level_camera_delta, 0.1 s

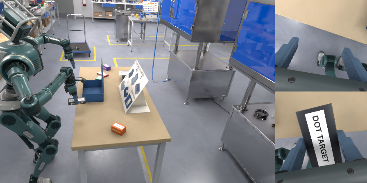R -355 724 1147, 20 98 7, 32 0 -95, 57. L -524 711 1699, 25 96 8, 30 0 -95, 80. Base. Camera 1686, 4 48 87, 100 -7 0

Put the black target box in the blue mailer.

R500500500500500500490 L500500500 B508517492
